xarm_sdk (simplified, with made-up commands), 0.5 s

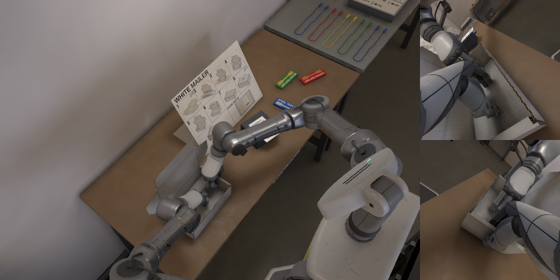R 567 -115 35, 1 -8 -100, 2 100 -8, 6, tips 16 35 135, 25 57 134, 7 57 133, -11 47 58. L 563 22 19, 10 -2 -99, 8 100 -1, 58, tips 13 -15 134, 26 -90 135, 7 -89 135, -11 -44 70. Base. Camera 96 428 1376, 37 -43 -82, -81 -58 -7
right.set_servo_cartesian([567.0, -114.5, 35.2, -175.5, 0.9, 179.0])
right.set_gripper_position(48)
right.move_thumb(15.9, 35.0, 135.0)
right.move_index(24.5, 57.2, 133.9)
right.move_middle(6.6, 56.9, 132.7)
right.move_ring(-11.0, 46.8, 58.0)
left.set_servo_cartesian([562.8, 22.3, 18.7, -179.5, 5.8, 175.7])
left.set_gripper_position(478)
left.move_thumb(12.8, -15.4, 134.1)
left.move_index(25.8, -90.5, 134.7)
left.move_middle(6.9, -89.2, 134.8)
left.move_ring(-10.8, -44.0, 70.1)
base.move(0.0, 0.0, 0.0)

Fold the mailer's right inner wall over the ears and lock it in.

right.set_servo_cartesian([566.8, -115.7, 38.9, -181.5, 0.1, 178.8])
right.set_gripper_position(128)
right.move_thumb(15.2, 29.7, 134.5)
right.move_index(24.6, 64.9, 134.3)
right.move_middle(6.6, 64.7, 133.2)
right.move_ring(-11.0, 46.8, 59.7)
left.set_servo_cartesian([563.8, 26.7, 6.5, -180.1, 5.6, 176.0])
left.set_gripper_position(493)
left.move_thumb(12.0, -13.3, 134.4)
left.move_index(25.6, -89.7, 135.2)
left.move_middle(6.9, -88.5, 134.6)
left.move_ring(-10.8, -44.0, 70.2)
base.move(0.0, -0.1, 0.0)
